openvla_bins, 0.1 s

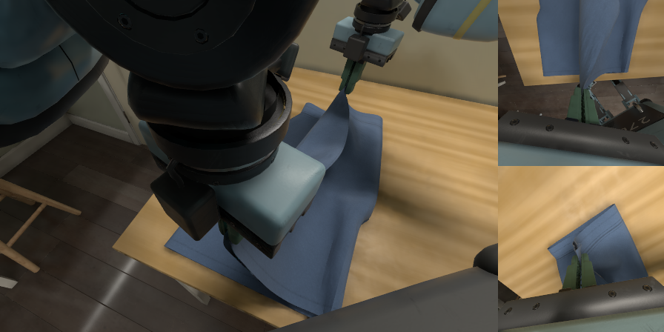R 220 -178 504, 0 62 79, 73 54 -42, 4. L -15 61 225, -1 62 78, 77 50 -39, 3. Base. Head -14 52. Camera 1170, 0 -62 -78

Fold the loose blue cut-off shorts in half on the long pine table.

130 130 126 128 128 128 6 129 129 127 128 129 129 5 130 128 129 128 128
